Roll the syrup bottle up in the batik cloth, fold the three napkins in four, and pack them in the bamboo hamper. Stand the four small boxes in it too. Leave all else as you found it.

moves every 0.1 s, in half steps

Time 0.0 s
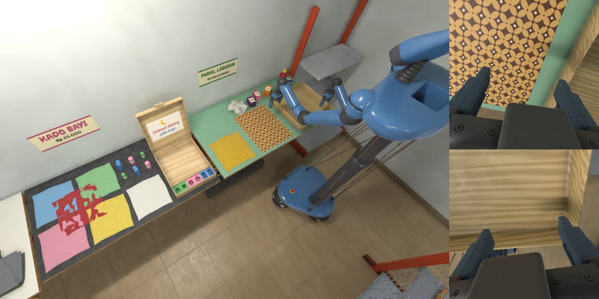C558 R738840590500600500579500561094e766807520 L621826567500600500579500561094e657785498

hold
L500498491502496499500
L497498475504490500500
L492496455507484501500
L490496436507478501500
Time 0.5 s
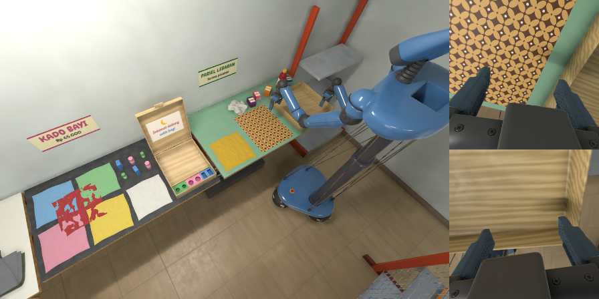C558 R738841590500600500579500561094e766807520 L620825560500600504573498568094e657789493

L488496424509472500500
L486494418511468499500
L485494416512466501500
L487494416512468501500
L486494414512468501500
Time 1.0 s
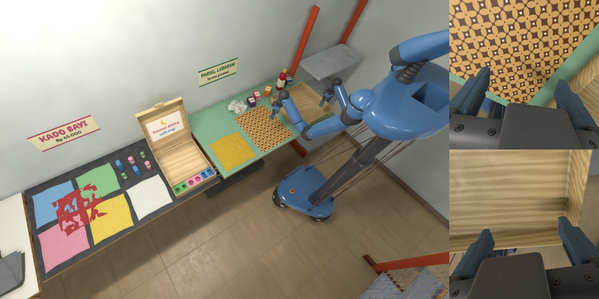C558 R738841590500600500579500561094e766807520 L616824537496599514550489586094e662800474

L484494415511468499500
L486496414511468499500
L486496414512466501500
L485494416512466501500
L484494415512468501500
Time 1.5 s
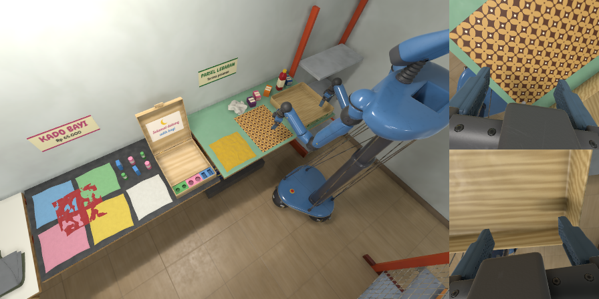C558 R738840590500600500579500561094e766807520 L611822514490597524520479595094e669806457

L484494415512468501500
L484494415511468499500
L484494415511468499500
L484494415512468501500
L485494416510468502500
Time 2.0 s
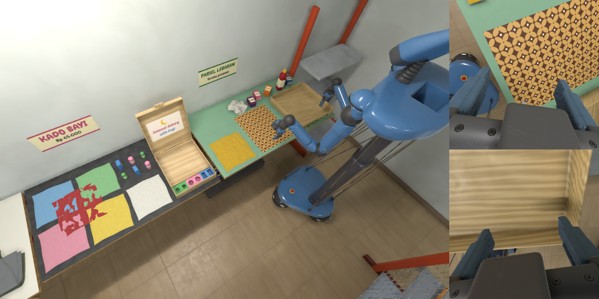C558 R738841590500600500579500561094e766807520 L607820490481593531491467594094e680808447

L485494421509470500500
L487494435507474501500
L491496453505482502500
L495498471503490501500
hold
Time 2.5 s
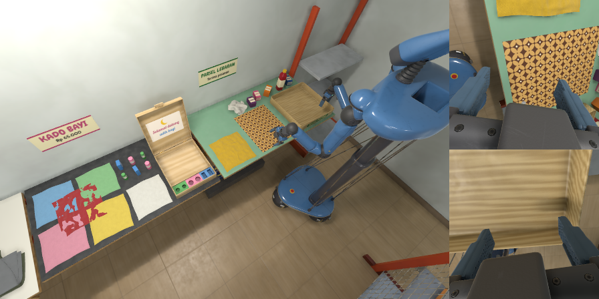C558 R738840590500600500579500561094e766807520 L604819477475591532475462589094e686808444

hold
hold
L500500500 B501503499
B505511498
B510522496
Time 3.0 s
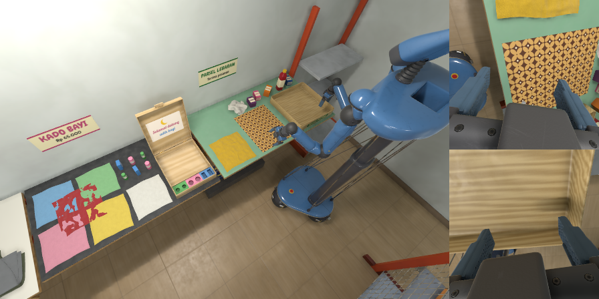C558 R737841590500600500579500561094e764807519 L603819477475591532476462589094e684808444

B516533494
B520542492
B523549491
B525554490
B527556490
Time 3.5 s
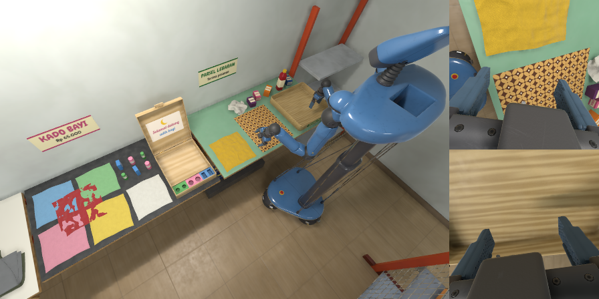C558 R711840584500600500581500558094e740807513 L574820475476591533479462590094e658808440

B527557489
B527556489
B525553490
B523549491
B520542492
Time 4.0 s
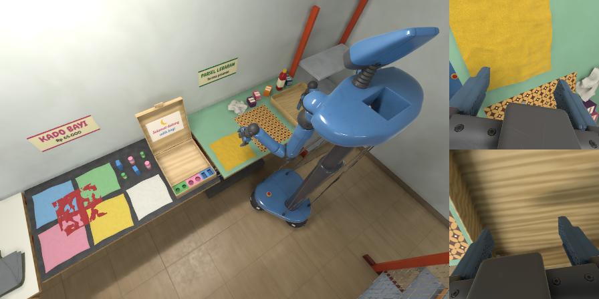C558 R684840578500600500584500555094e710807506 L542820475478591534482462591094e624808437

B516533493
L507496501 B511523495
B505512498
hold
hold
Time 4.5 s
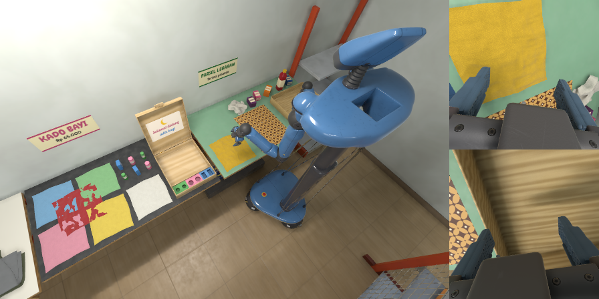C558 R676840577500600500584500554094e698807504 L533820475478592534483462591094e612808436

hold
hold
hold
hold
hold
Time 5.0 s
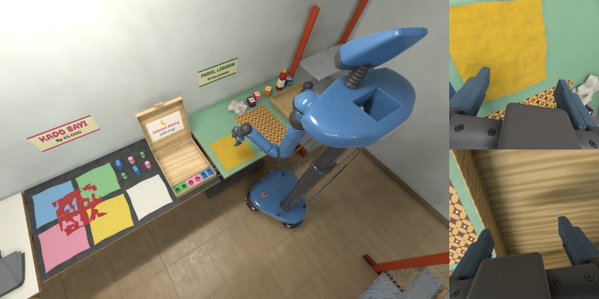C558 R677840577500600500584500554094e699807504 L534820475478591534483462591094e612808436

hold
hold
hold
R496498515505502502500
R490496536511504506500
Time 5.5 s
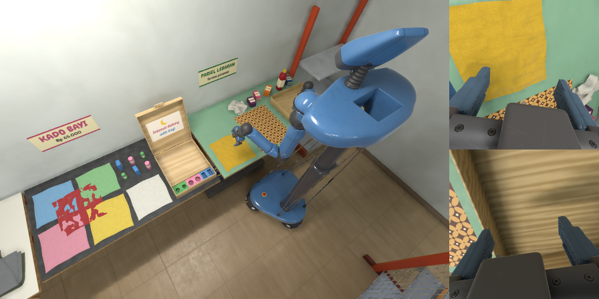C558 R677840579499600503585499553094e699807504 L534819475478591534483462591094e612808436

R485496558519506509500
R484494574525508510500
R482492584530510512500
R481492591533512513500
R480490593533512513500
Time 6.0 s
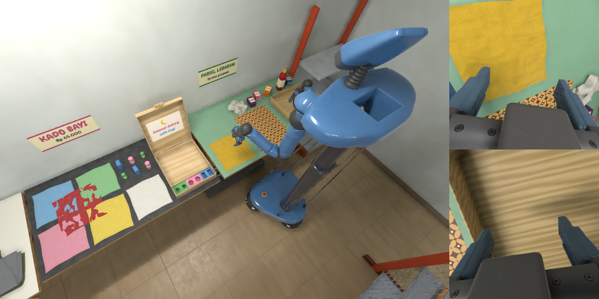C558 R672839598491596525589496546094e697806509 L534819475478591534483462591094e612808436

R479490592534510515500
R479488592534510515500
R479488592533510513500
R480488593533510513500
R481488591534510515500
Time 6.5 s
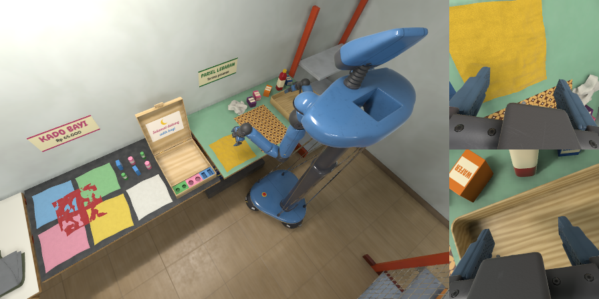C558 R667836624483583554593496536094e696805516 L534819475478591534483462591094e612808436

R481486591534512515500
R481488591533512513500
R481486586531510514500
R483488577528508513500
R488490559522506509500
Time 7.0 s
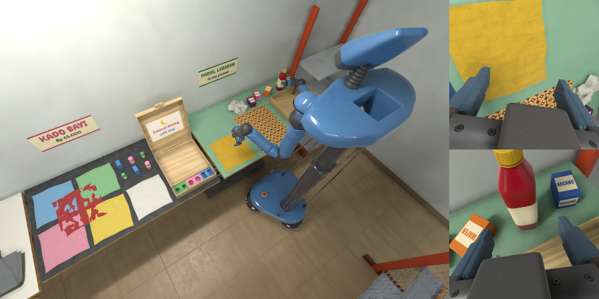C558 R662833647480561577597499526094e694802525 L534819475478591534483462591094e612808436

R492492539516506506500
R496496520511504504500
R498500505
hold
hold
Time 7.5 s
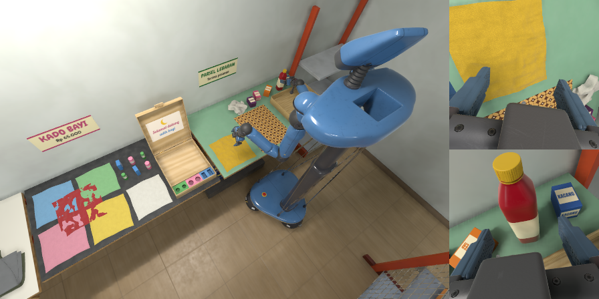C558 R661832653480554582597500523094e693801528 L534819475478591534483462591094e612808436

R499504507
R497510517
R493518528
R489524534
R487526539497498499500
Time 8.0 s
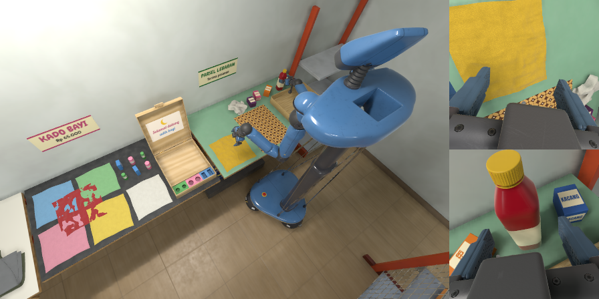C558 R659837660480554582597500523094e691798533 L534819475478591534483462591094e612808436

R486528542
R488526541500500500500
R488524536
R490518527
R495512518
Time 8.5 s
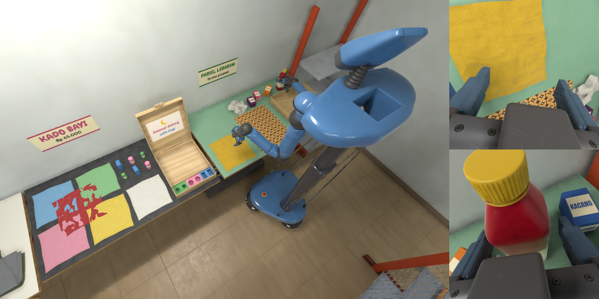C558 R656843669480555581597500524094e688790546 L534819475478591534483462591094e612808436

R497506508
hold
hold
R502500499500500500495
hold
hold
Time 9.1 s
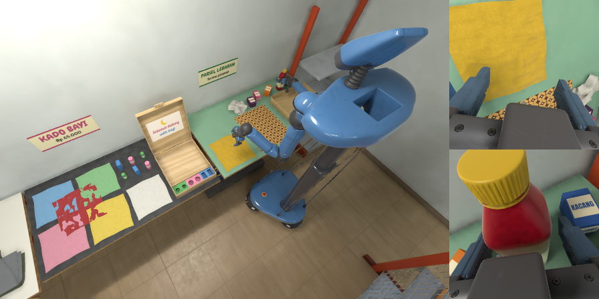C558 R656844670480554581597500524094e687789548 L534819475478591534483462591094e612808436

R500498500
R500498500500500500495
hold
R500500500500500500495
hold
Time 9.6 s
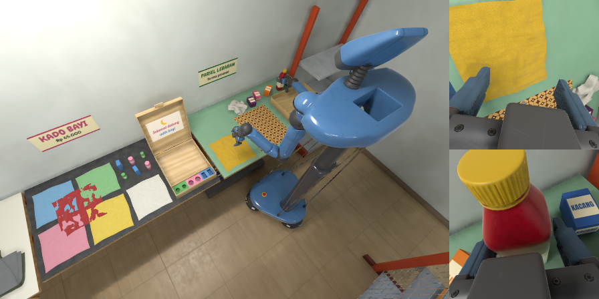C558 R656844670480555581597500524080e687788548 L534819475478591534483462591094e612808436

R500500500500500500495
hold
R500498500500500500495
hold
R501498497500500500495
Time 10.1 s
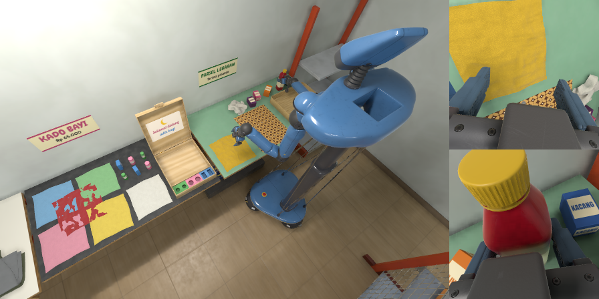C558 R656844670480555581597500524065e687788548 L534819475478591534483462591094e612808436

R501500497
R500500500500500500495
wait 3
R500500500500500500495
R500498500
R500490500
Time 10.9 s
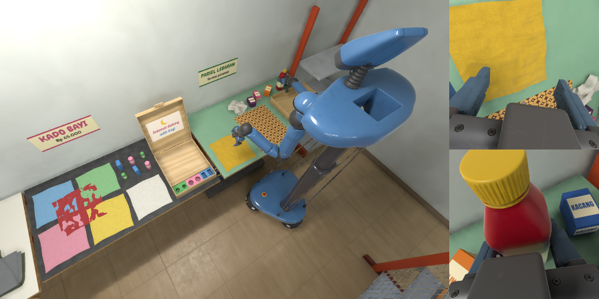C558 R656844670480555581597500524063e687789548 L534819475478591534483462591094e612808436

R500478500
R500458500
R501444497
R501436493
R502432490
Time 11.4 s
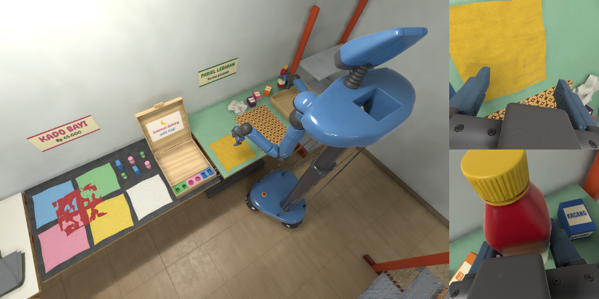C558 R656834670480555581597500524063e688791545 L534819476478591534483462591094e612808436

R505426482496504502500
R510424469489508505500
R512428455487510506500
R513438443486510507500
R510462440481512507500
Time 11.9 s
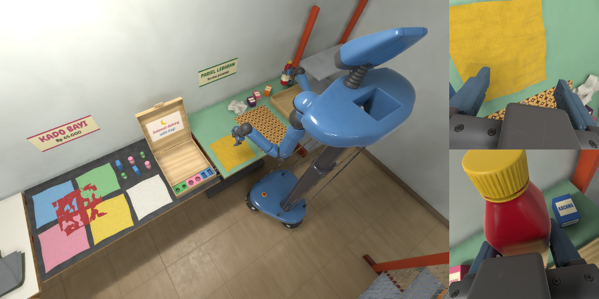C558 R659815658483563576599507516063e689795539 L534819476478591534483462591094e612808436

R504484443479514508500
R498498444478514510500
R492504440476514511500
R486506438476516509500
R484504437476516509500
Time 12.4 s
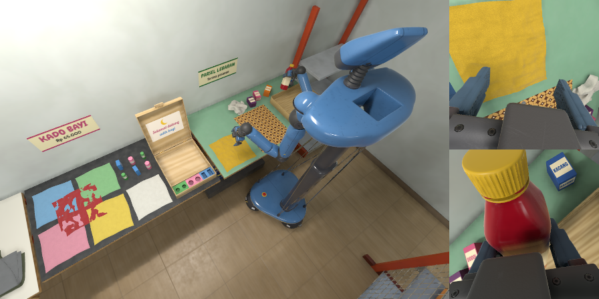C558 R657816643487577562598517499063e688797535 L534819476478591534483462591094e612808436

R479502432476516509500
R478504429476516509500
R474506430476514509500
R471506430476514509500
R469506429476516509500
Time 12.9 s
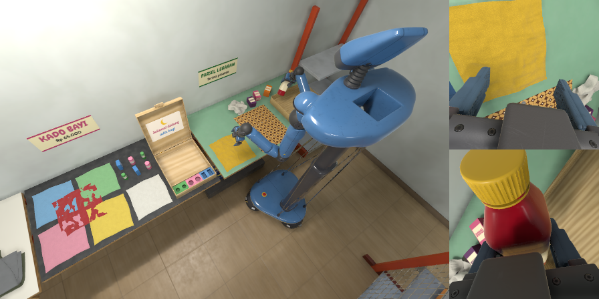C558 R650818624487588545595524480063e686799531 L534819475478591534483462591094e612808436

R468508427474516510500
R465508426475516512500
R465506426476516511500
R463506427476514509500
R463506427474514510500
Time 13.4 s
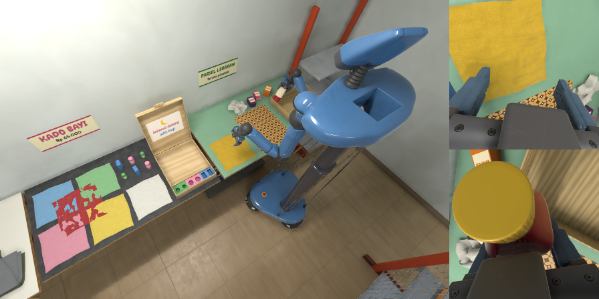C558 R640820605484595526588526461063e684800527 L534819475478591534483462591094e612808436

R463508427474516510500
R464510428474516510500
R463510427476516509500
R462510423476514509500
R457514418476514511500
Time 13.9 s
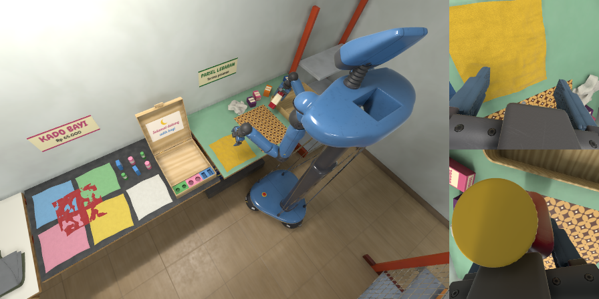C558 R630824585477597507579522443063e683801522 L534819476478591534483462591094e612808436

R454518416476514511500
R449522411476514509500
R449526409476514509500
R448530412476516509500
R449532416476516509500
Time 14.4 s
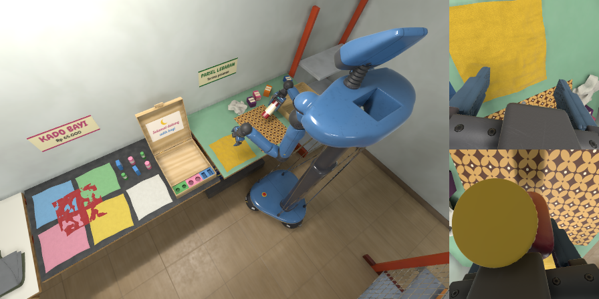C558 R616832561468594489568515428063e685804513 L534819475478591534483462591094e612808436

R455534422476514509500
R458534429476514511500
R464536442476514511500
R472538454476514509500
R483540468479514508500
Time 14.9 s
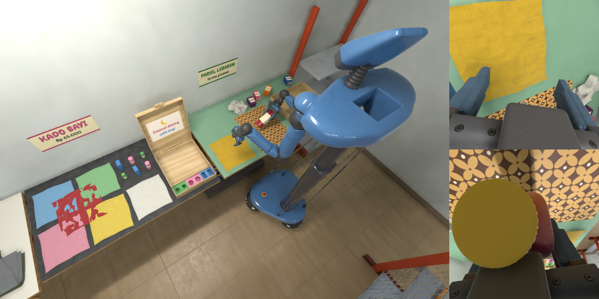C558 R606841546459588475558504419063e688806507 L534819475478591534483462591094e612808436

R491540485484510508500
R497544493489506505500
R501548497
R502552499
R503548501
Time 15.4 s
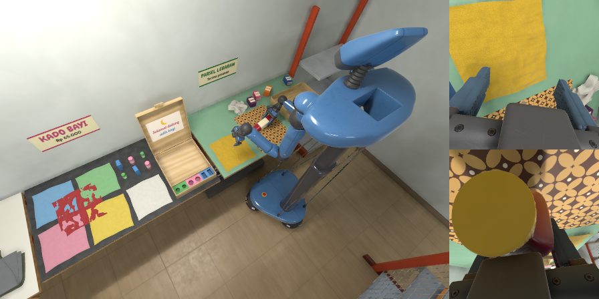C558 R604856544454584470554499416063e689806506 L534819475478591534483462591094e612808436

R503538501
R502528499
R502514499
hold
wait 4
R499496498
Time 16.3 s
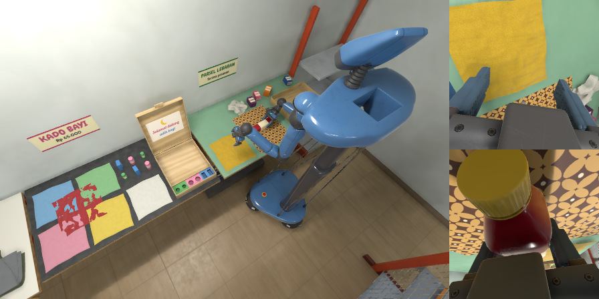C558 R605862544454584470553499415063e689806506 L534819475478591534483462591094e612808436

hold
hold
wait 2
R500498500
R500502500
R502506499
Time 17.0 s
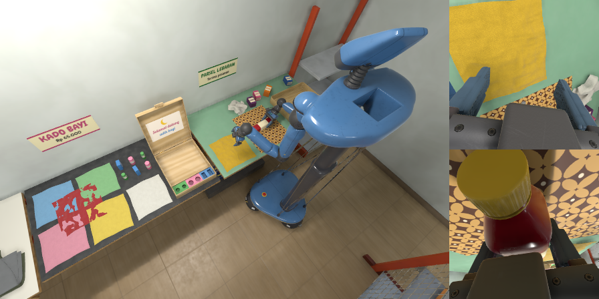C558 R604862544454584470553499416063e689806506 L534819475478591534483462591094e612808436

R502508499
R500508500
R500506500
R500504500502500499500
R502502499
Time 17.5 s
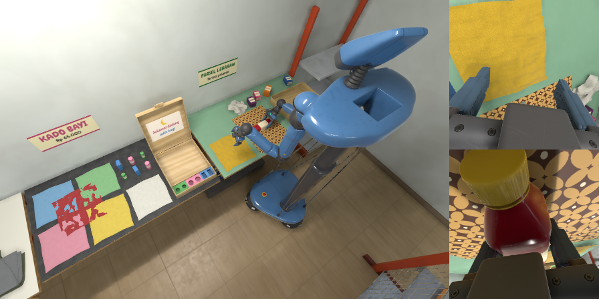C558 R604865544454584471554500416063e689806506 L534819475478591534483462591094e612808436

R502500499
hold
hold
R500502500
R500506500500500500522
hold
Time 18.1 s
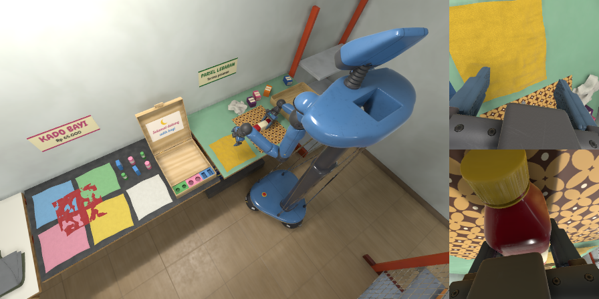C558 R604865544454584471553500415063e689806506 L534819475478591534483462591094e612808436

hold
hold
hold
hold
hold
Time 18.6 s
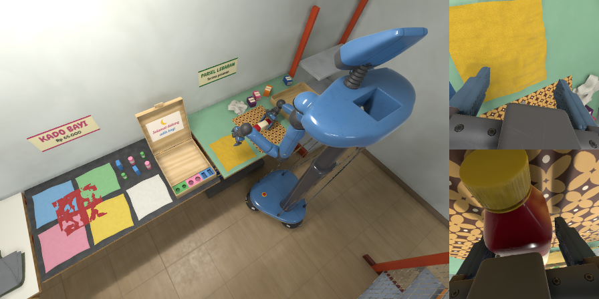C558 R604866544454584471553500415085e689806506 L534820475478591534483462591094e612808436

R501498497
hold
hold
hold
hold
R503488501 L504500518499498498500
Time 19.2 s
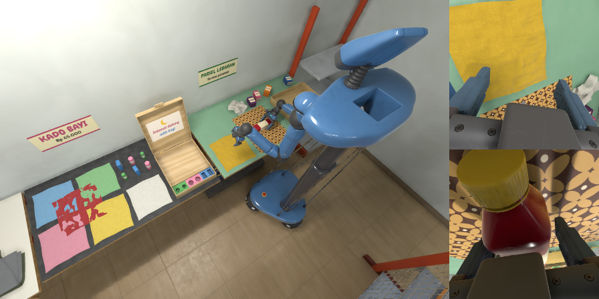C558 R604866544454584471553500415085e689806506 L534819475478591534483462591094e612808436

R505474502 L510500540496496497500
R509458505 L514502562496494495500
R512448507 L516506581495492494500
R513444509 L518510591494490492500
R513446509 L518512595491490491500
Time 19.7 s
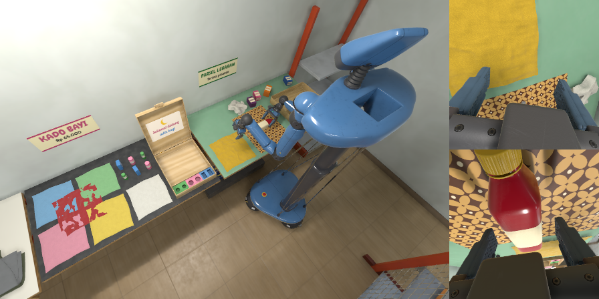C558 R607854545454584471553500415085e691806505 L538821493481594528475468591094e606808439

R514456511 L518516595491490491500
R516468515499500498495 L520520594494490492500
R512478525505500491500 L520522590494490492500
R505484539512498483500 L518524586494490492500
R495488555514498478500 L516526585494490492500
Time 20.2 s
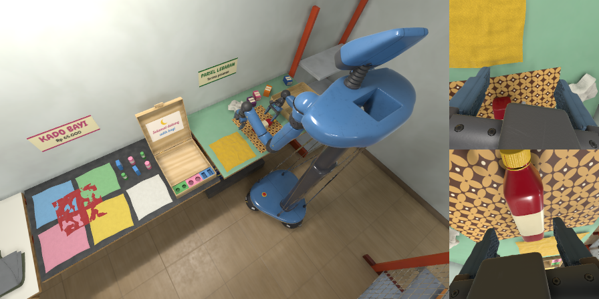C558 R610846551460588475554500416080e688806509 L544827518486597519464477590094e597805452

R487492570514500478495 L515530584494490492500
R480494585514500478500 L516532581494490492500
R476494591514500478495 L515534579494490492500
R474494590516500477500 L517534578493490490500
R477496584517500479495 L516534576493490490486
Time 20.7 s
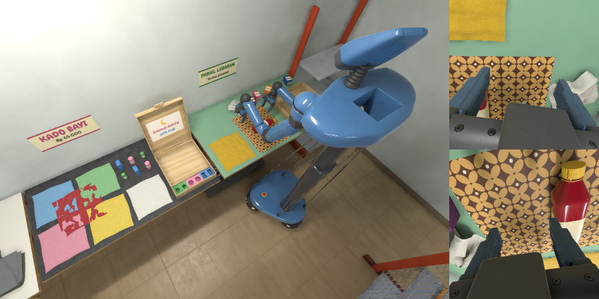C558 R605844574480597486554499416070e672797525 L548836541493599510453488588094e592799469

R482502575515500480500 L514538573492492493500
R484512565511500481495 L514544568493494494466
R487528557510500484500 L512552563493494494500
R490540549511500486495 L510556555493496494472
R493538537509500491500 L508548540496496495500
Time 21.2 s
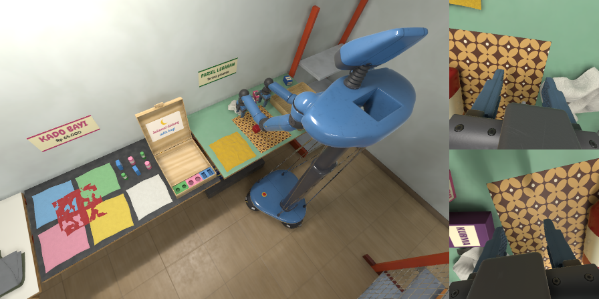C558 R601850591497600497554499416055e659785537 L552849559498600501447498585050e587789486

R495528522506500495495 L506534526496498497500
R498516510 L503516512
R500504500502500499500 L501502502
R501498497 L501498497502500499500
hold
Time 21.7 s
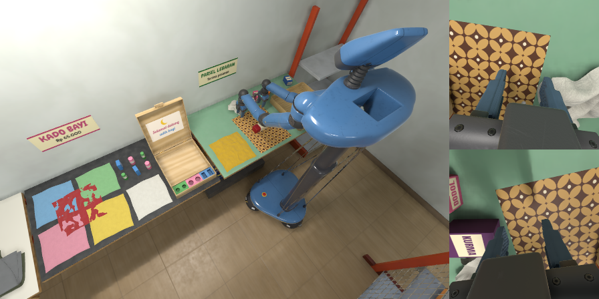C558 R600854594500600500554500416050e657782539 L553854563500600500446500584050e586785491

R500500500
R500510500e500510500 L498510501e498510501
R500526500e500526500 L498526501e498526501
R500540500e498538501 L500540500e500538500
R500546500e498540501 L500546500e500540500
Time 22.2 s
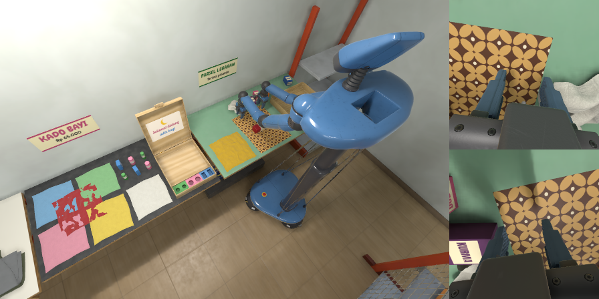C558 R600860594500600500554500416050e656787539 L553859563500600500447500584050e586790491

R500546500e498538501 L500546500e499540503
R500538500e500540500 L500538500e500540500
R500522500e502538499 L500522500e501538497
hold
hold
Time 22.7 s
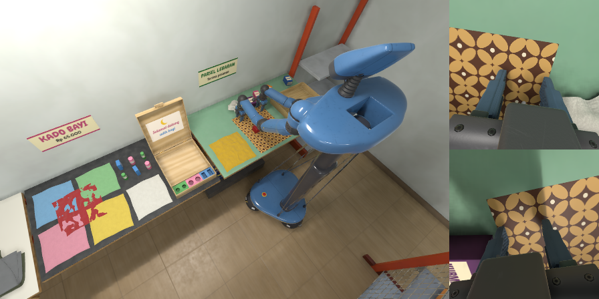C558 R600868595500600500554500416050e657796539 L553868563500600500447500584050e586799491

hold
hold
hold
L500502500
R500504500 L502504499
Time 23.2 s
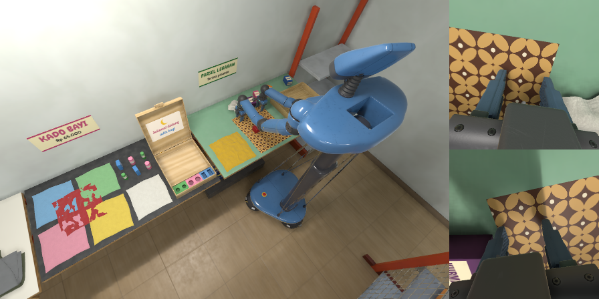C558 R600868594500600500554500416050e657796539 L553868563500600500447500584050e586799491

R500506500 L502506499
R500506500 L502508499
R500506500 L500506500
R502506499 L500506500
R500504500 L500506500
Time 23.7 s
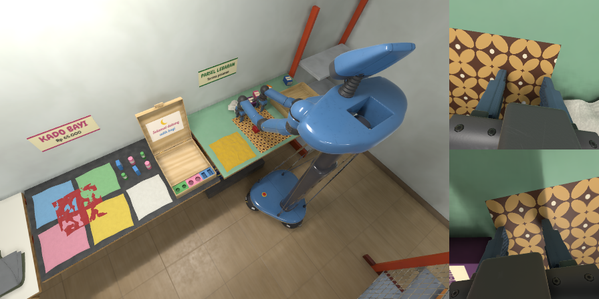C558 R600869595500600500554500416050e656795539 L553869563500600500447500584050e586798491

hold
R500500500
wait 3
R499504498 L499502498
R499506498 L499504498
R502508499
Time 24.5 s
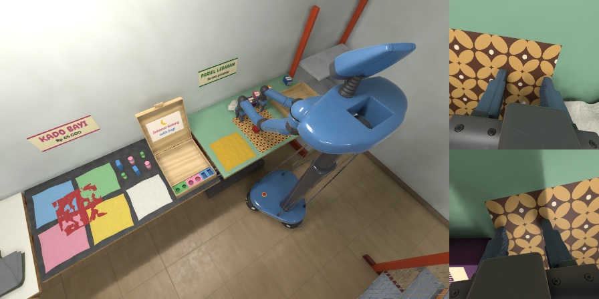C558 R600870595500600500554500416050e656795540 L553870563500600500447500584050e585798491

L500506500
hold
hold
R501506497
R501506497500500500494 L500506500500500500493
R503508496 L501506497
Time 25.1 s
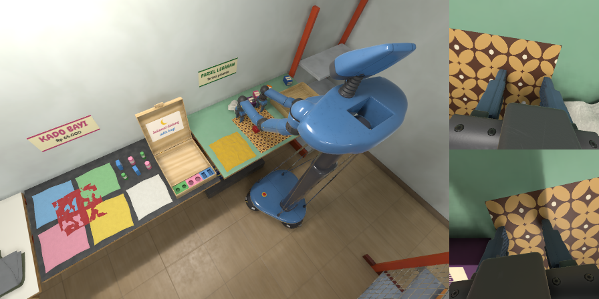C558 R600870594500600500554500416050e656795540 L553870563500600500446500584050e585798491

R502508495500500500490 L502504495500500500490
R504508494 L504506494
R506508493500500500490 L504506494500500500490
R505506496500500500495
R505506496500500500490 L503504496500500500494
